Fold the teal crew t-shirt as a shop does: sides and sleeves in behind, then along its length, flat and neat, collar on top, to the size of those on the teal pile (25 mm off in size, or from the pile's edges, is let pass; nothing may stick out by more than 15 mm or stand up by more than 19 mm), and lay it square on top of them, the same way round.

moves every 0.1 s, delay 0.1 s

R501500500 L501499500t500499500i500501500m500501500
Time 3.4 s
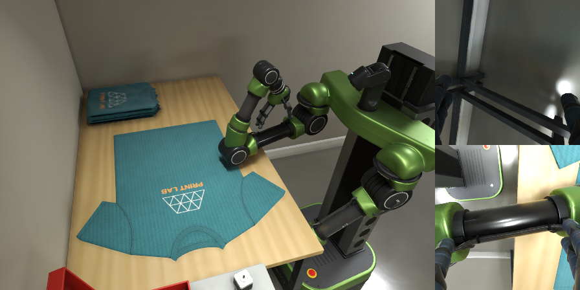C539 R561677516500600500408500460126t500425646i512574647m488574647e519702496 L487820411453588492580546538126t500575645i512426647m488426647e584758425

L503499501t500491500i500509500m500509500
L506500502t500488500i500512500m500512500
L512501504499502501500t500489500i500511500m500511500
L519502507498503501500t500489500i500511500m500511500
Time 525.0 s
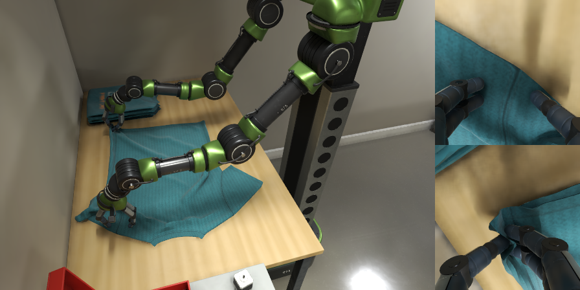C539 R381707537474596489597526499000t500495644i512505647m488504645e496665564 L420715413500600500401500483055t500536646i512464647m488464647e518653447

Lm500501500
hold
Lt500497500i500503500m500503500
Lt500495500i500505500m500505500
hold
Lt500494500i500505500m500505500
Lt500494500i500505500m500505500
Lt500494500i500505500m500505500
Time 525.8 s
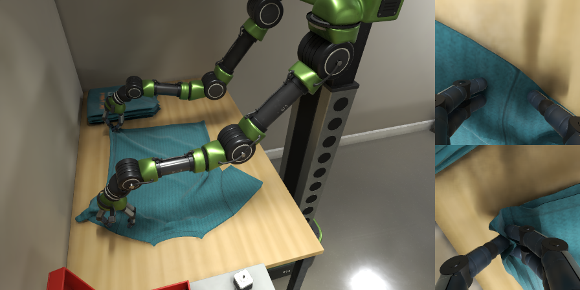C539 R381707537474596489597526499000t500495644i512505647m488504645e496665564 L420715413500600500401500483048t500532646i512468647m488467647e518653447

Lt500494500i500505500m500505500
Lt500494500i500505500m500505500
Lt500494500i500505500m500505500
Lt500494500i500505500m500505500
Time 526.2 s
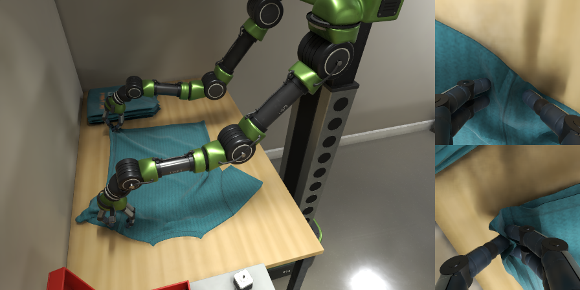C539 R381707537474596489597526499000t500495644i512505647m488504645e496665564 L420715413500600500401500483037t500526646i512472647m488472647e518653447

Lt500494500i500505500m500505500
Lt500494500i500505500m500505500
Lt500494500i500505500m500505500
Lt500494500i500505500m500505500
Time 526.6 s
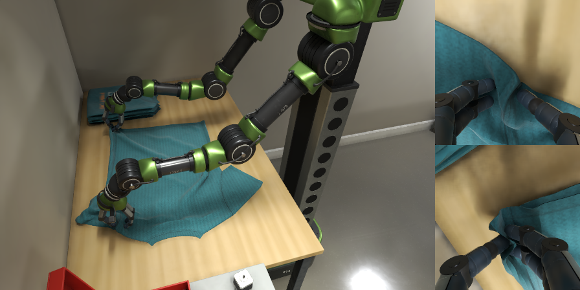C539 R381707537474596489597526499000t500495644i512505647m488504645e496665564 L420715413500600500401500483025t500519646i512477647m488477647e518653447

Lt500494500i500505500m500505500
Lt500494500i500505500m500505500
Lt500495500i500505500m500505500
L502504501t500495500i500505500m500505500
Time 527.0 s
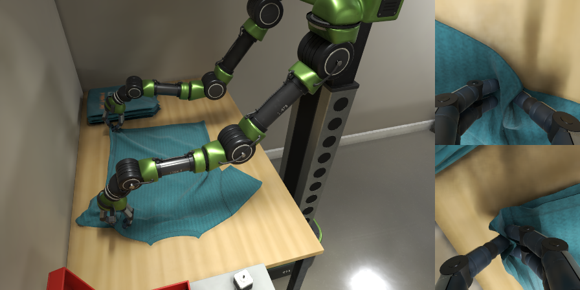C539 R381707537474596489597526499000t500495644i512505647m488504645e496665564 L420715413500600500401500483013t500512646i512482647m488482646e518653447

Lt500495500i500505500m500505500
Lt500495500i500505500m500505500
Lt500495500i500505500m500505500
L502503501t500499500i500505500m500505500
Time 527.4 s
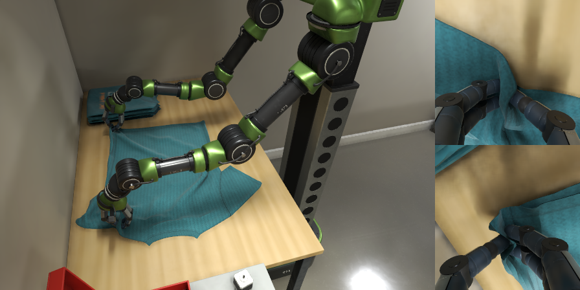C539 R381707537474596489597526499000t500495644i512505647m488504645e496665564 L420715413500600500401500483003t500507646i512486647m488486647e518653447

Li500506500m500506500
Lt500500499i500507499m500507499
L502504501i500507499m500507499
Lt500494498i500505498m500505498
Lt500480490i500514493m500514493
Lt500470481i500523487m500523487
L502503501t500466477i500527485m500527485
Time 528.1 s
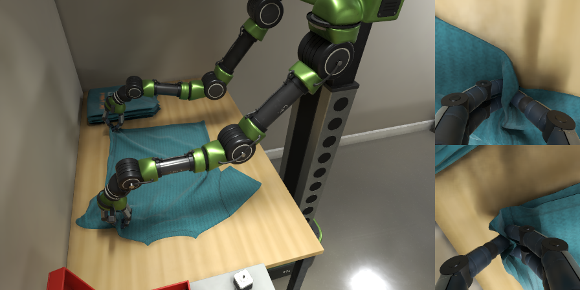C539 R381707537474596489597526499000t500495644i512505647m488504645e496665564 L420715413500600500401500483001t500508646i512490647m488490647e518653447

Lt500467477
L503503501
hold
hold
L502504501
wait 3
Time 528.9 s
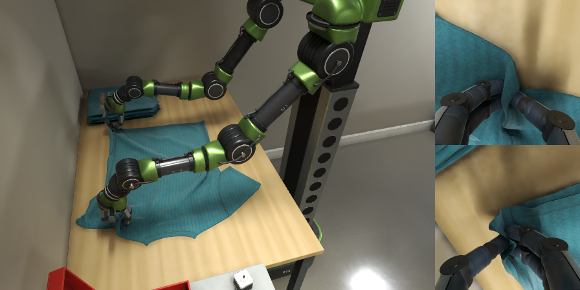C539 R381707537474596489597526499000t500495644i512505647m488504645e496665564 L420715413500600500401500483000t500507645i512490647m488491646e518653447

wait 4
L503503501
hold
hold
L502504501
hold
hold
hold
